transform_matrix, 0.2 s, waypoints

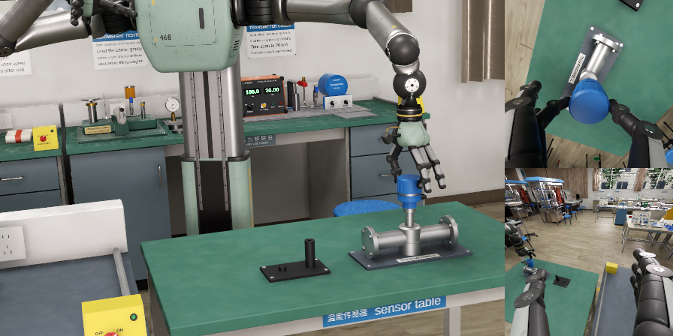R 507 -78 1427, 68 67 -29, 71 -70 7, 126, tips 0 -75 145, 23 74 147, 0 74 147, -23 74 147. L 467 658 995, -1 -1 -100, -66 -75 1, 52, tips 0 36 145, 23 -78 146, 0 -33 147, -23 -81 144. Base. Camera 2204 686 1437, -95 -23 -23, -22 97 -5
right matrix: 0.157 0.714 0.682 0.507 0.253 -0.697 0.671 -0.078 0.954 0.068 -0.290 1.427; gripper: 0.126; thumb: 0.000 -0.075 0.145; index: 0.023 0.074 0.147; middle: 0.000 0.074 0.147; ring: -0.023 0.074 0.147
left matrix: 0.750 -0.661 -0.005 0.467 -0.661 -0.750 -0.007 0.658 0.000 0.009 -1.000 0.995; gripper: 0.052; thumb: 0.000 0.036 0.145; index: 0.023 -0.078 0.146; middle: 0.000 -0.033 0.147; ring: -0.023 -0.081 0.144
base: 0.000 0.000 0.000

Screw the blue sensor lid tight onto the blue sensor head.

right matrix: 0.157 0.714 0.682 0.508 0.252 -0.697 0.672 -0.077 0.955 0.066 -0.289 1.427
left matrix: 0.367 -0.930 -0.001 0.468 -0.930 -0.367 -0.002 0.658 0.002 0.001 -1.000 0.994; gripper: 0.038; thumb: 0.000 0.020 0.142; index: 0.023 -0.078 0.145; middle: 0.000 -0.010 0.140; ring: -0.023 -0.082 0.144
